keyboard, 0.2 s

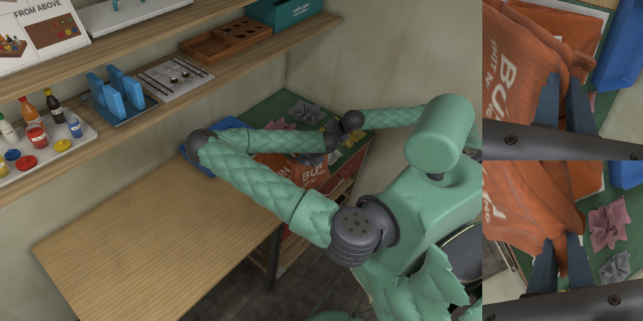R 388 1094 1235, -38 85 37, -60 -53 59, 11. L 259 1095 1098, -36 85 37, -61 -52 60, 9. Base. Camera 1440, 0 71 71, 100 0 0

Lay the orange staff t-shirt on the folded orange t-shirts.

R> a1 x4 L> a1 x3 B -2 -1 -0.3
